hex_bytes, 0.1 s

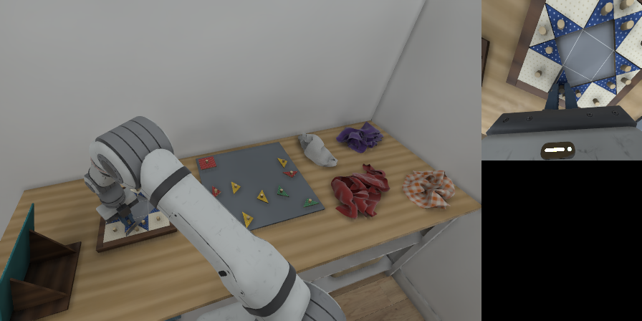R -402 718 450, 0 100 1, 63 0 78, 11. Base. Camera 1577, 0 68 73, 100 0 0

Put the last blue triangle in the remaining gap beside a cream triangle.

8037FD82E800800800FFF800800800
